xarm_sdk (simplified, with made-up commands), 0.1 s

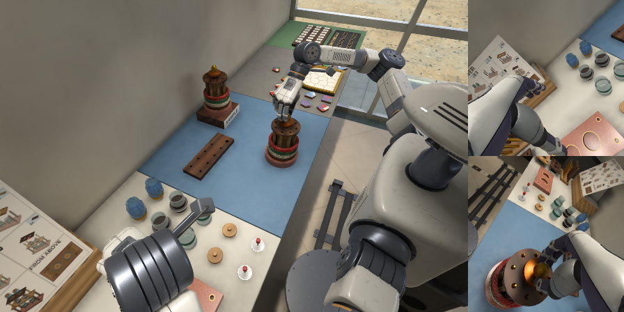R 464 -186 218, -1 0 -100, 6 100 0, 21, tips 14 26 124, 24 63 126, 6 61 126, -10 40 66, -21 39 59. L 412 472 328, 0 0 -100, -100 0 0, 96, tips 15 12 123, 21 -106 124, 4 -106 125, -13 -107 122, -28 -104 102. Base. Camera 182 495 792, 42 -53 -74, -80 -60 -3
right.set_servo_cartesian([464.1, -186.2, 218.4, -180.0, -0.3, 176.7])
right.set_gripper_position(189)
right.move_thumb(14.5, 25.6, 124.3)
right.move_index(23.9, 62.9, 125.6)
right.move_middle(6.3, 61.0, 126.2)
right.move_ring(-9.5, 40.3, 65.7)
right.move_little(-20.9, 39.5, 59.5)
left.set_servo_cartesian([411.7, 471.6, 327.9, 180.0, 0.0, -90.0])
left.set_gripper_position(850)
left.move_thumb(15.0, 12.0, 123.1)
left.move_index(21.1, -105.6, 124.2)
left.move_middle(4.0, -106.2, 125.3)
left.move_ring(-12.6, -106.9, 121.5)
left.move_little(-28.2, -104.4, 102.2)
base.move(0.0, 0.0, 0.0)

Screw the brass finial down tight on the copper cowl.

right.set_servo_cartesian([463.4, -187.2, 217.7, -180.1, 0.2, 153.7])
right.set_gripper_position(34)
right.move_thumb(16.5, 40.6, 121.3)
right.move_index(22.9, 57.9, 123.6)
right.move_middle(6.3, 55.0, 123.2)
right.move_ring(-9.5, 40.2, 62.7)
right.move_little(-20.9, 39.5, 56.5)
left.set_servo_cartesian([411.2, 470.9, 328.6, 180.0, 0.0, -90.0])
base.move(0.0, 0.2, 0.0)
